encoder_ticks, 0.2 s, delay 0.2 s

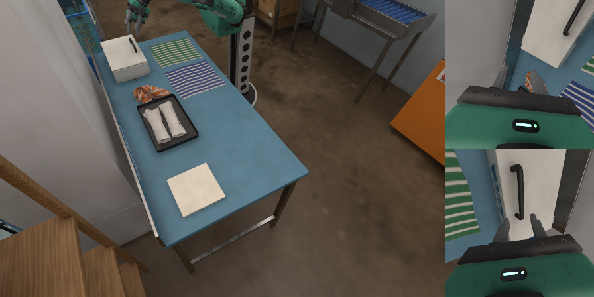R joints 109 32 -104 106 -103 73 -20, 642 -100 175, 48 2 -88, 87 12 47, 46. L joints 128 29 -111 104 79 -70 -6, 663 102 319, 68 2 -73, -73 -11 -68, 48. Torso joints 536. Base. Camera 854 1535 967, -28 -53 -80, -88 48 -1
3292,2411,861,3256,873,2879,1825,46,3507,2381,787,3236,2950,1252,1981,48,536,0,0,2048

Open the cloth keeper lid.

3296,2386,852,3242,863,2879,1908,40,3507,2376,790,3220,2937,1272,1907,44,536,0,0,2048
